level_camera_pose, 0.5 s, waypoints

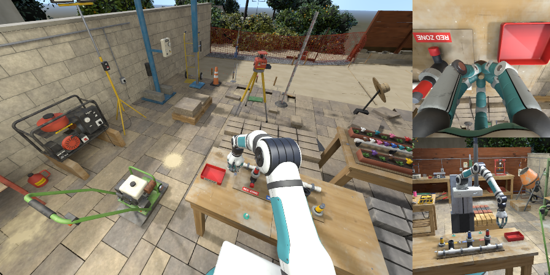R 182 843 589, 0 100 -1, -22 1 98, 6, tips 0 -12 146, 11 -4 146, 6 9 146, -7 9 146, -11 -4 146. Base. Camera 981, 0 69 72, 100 0 0
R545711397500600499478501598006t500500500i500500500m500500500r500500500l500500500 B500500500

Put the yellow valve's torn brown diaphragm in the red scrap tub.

R519723404500600500478500598000t500511494i483506489m491487490r509486490l516506489
